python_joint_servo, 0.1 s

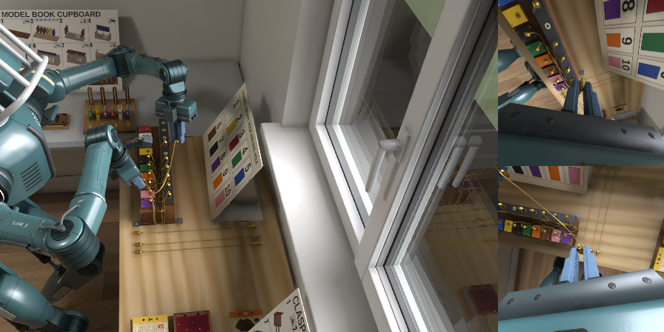R joints 109 28 -88 121 -90 79 -118, 387 -8 245, 33 23 -91, 55 -84 -1, 10. L joints 84 46 -62 101 93 -102 -57, 472 189 235, 8 -20 -98, 92 -36 15, 10. Torso joints 295. Base. Camera 601 -1062 1349, 5 72 -69, 100 1 8
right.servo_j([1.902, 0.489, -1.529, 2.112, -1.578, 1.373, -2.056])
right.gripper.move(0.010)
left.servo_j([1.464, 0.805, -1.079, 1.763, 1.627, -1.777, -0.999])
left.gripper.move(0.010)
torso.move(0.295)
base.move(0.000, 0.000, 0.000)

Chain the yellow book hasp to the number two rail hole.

right.servo_j([1.894, 0.405, -1.537, 2.036, -1.630, 1.353, -2.052])
right.gripper.move(0.000)
left.servo_j([1.393, 1.018, -0.980, 1.817, 1.817, -1.782, -0.956])
left.gripper.move(0.000)
